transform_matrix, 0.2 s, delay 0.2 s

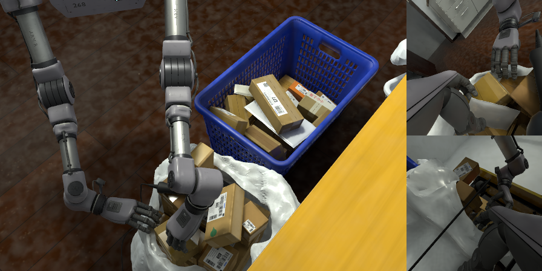R 582 8 306, 30 54 -79, 30 73 62, 85, tips 15 -3 124, 25 97 125, 5 97 125, -15 97 122, -38 96 106. L 684 121 405, 3 18 -98, -40 90 15, 47, tips 15 -16 124, 23 -78 126, 5 -78 125, -14 -78 122, -35 -78 109. Base. Camera 1110 76 1551, -54 12 -84, 21 98 0
right matrix: -0.906 0.302 0.298 0.582 0.420 0.728 0.541 0.008 -0.053 0.615 -0.786 0.306; gripper: 0.085; thumb: 0.015 -0.003 0.124; index: 0.025 0.097 0.125; middle: 0.005 0.097 0.125; ring: -0.015 0.097 0.122; little: -0.038 0.096 0.106
left matrix: -0.916 -0.400 0.034 0.684 -0.389 0.904 0.180 0.121 -0.103 0.151 -0.983 0.405; gripper: 0.047; thumb: 0.015 -0.016 0.124; index: 0.023 -0.078 0.126; middle: 0.005 -0.078 0.125; ring: -0.014 -0.078 0.122; little: -0.035 -0.078 0.109
base: 0.000 0.000 0.000

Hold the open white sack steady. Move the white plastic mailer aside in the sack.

right matrix: -0.906 0.302 0.296 0.580 0.420 0.729 0.541 0.009 -0.052 0.614 -0.787 0.306; thumb: 0.015 -0.004 0.124; ring: -0.015 0.096 0.122; little: -0.039 0.096 0.107
left matrix: -0.916 -0.401 0.034 0.684 -0.389 0.904 0.179 0.121 -0.103 0.151 -0.983 0.404; gripper: 0.048; thumb: 0.015 -0.015 0.124; little: -0.034 -0.079 0.109
